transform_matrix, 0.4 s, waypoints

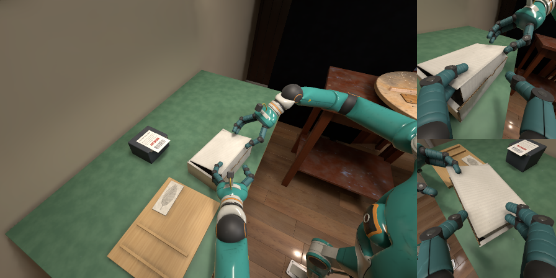R 597 -85 119, 39 67 -63, 87 -49 1, 67, tips 0 -43 145, 12 41 147, -12 42 147. L 558 55 106, 45 -85 -28, -86 -49 12, 67, tips 0 43 145, 12 -40 146, -12 -43 146. Base. Camera 421 409 641, 38 -57 -73, -81 -58 2
right matrix: 0.300 0.871 0.388 0.597 0.555 -0.491 0.672 -0.085 0.776 0.014 -0.631 0.119; gripper: 0.067; thumb: 0.000 -0.043 0.145; index: 0.012 0.041 0.147; middle: -0.012 0.042 0.147
left matrix: 0.236 -0.861 0.450 0.558 -0.188 -0.495 -0.848 0.055 0.953 0.116 -0.278 0.106; gripper: 0.067; thumb: 0.000 0.043 0.145; index: 0.012 -0.040 0.146; middle: -0.012 -0.043 0.146
base: 0.000 0.000 0.000

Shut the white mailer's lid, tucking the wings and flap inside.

right matrix: 0.300 0.871 0.389 0.595 0.555 -0.491 0.672 -0.085 0.776 0.014 -0.631 0.124
left matrix: 0.236 -0.860 0.452 0.560 -0.189 -0.497 -0.847 0.026 0.953 0.114 -0.280 0.106; gripper: 0.068; index: 0.012 -0.041 0.147; middle: -0.012 -0.043 0.147
